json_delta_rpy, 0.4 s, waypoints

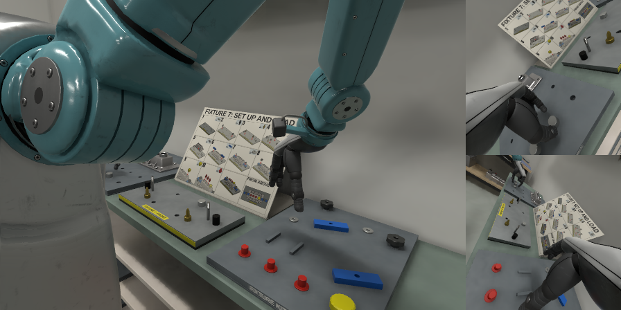R 400 -301 155, 0 0 -100, 73 68 0, 96, tips 15 -12 123, 21 106 124, 4 106 125. L 484 376 57, 0 -1 -100, -89 45 0, 20, tips 16 -22 124, 16 -71 126, 6 -44 74. Base. Camera -76 -456 355, 84 49 -25, 51 -86 4

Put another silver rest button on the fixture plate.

{"right": {"position": {"x": 0.0, "y": -0.1, "z": 0.0}}, "left": {"position": {"x": 0.3, "y": -0.7, "z": -21.0}, "rotation": {"roll": 0.1, "pitch": 0.0, "yaw": 0.1}, "grip": 0.22, "thumb": {"thumb_x": -0.2, "thumb_y": 0.0, "thumb_z": 0.0}, "index": {"index_x": -0.1, "index_y": -0.5, "index_z": 0.0}, "middle": {"middle_x": -0.1, "middle_y": -0.3, "middle_z": -0.3}}, "base": {"forward": 0.1, "left": 0.1, "turn_left": 0.0}}
